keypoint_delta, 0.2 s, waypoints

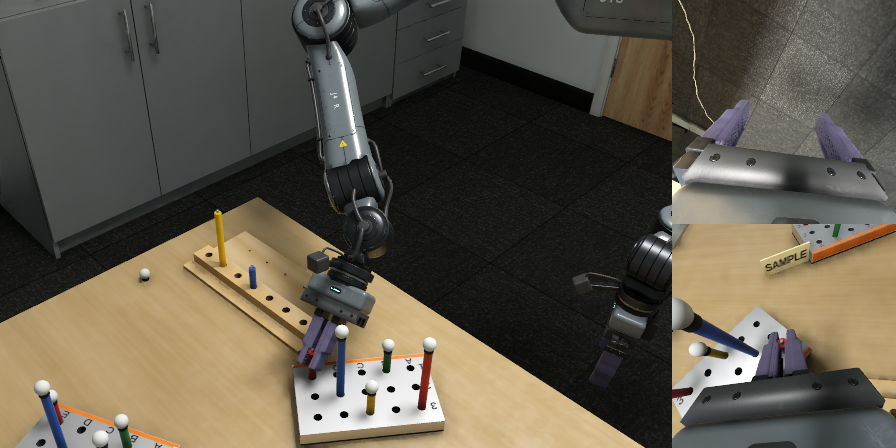R -26 788 737, -40 67 -63, -84 0 54, 10. L 466 891 837, -16 99 -5, 45 12 88, 94. Base. Camera 1594, 1 59 81, 100 -1 0

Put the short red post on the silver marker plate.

R500511499489501505507501494 L500500500 B500500500
